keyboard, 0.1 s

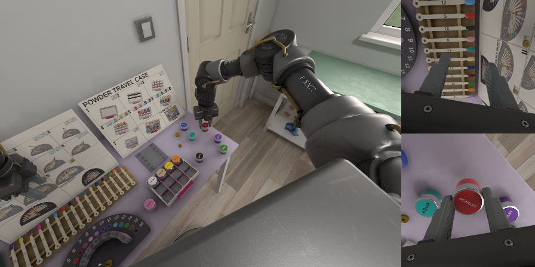R 23 600 531, 0 100 0, 97 0 24, 37. L -506 493 169, 0 100 0, -54 0 84, 46. Base. Camera 674, 0 78 62, 100 0 0

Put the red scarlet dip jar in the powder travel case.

R> a13 r8 s21 q5 x9
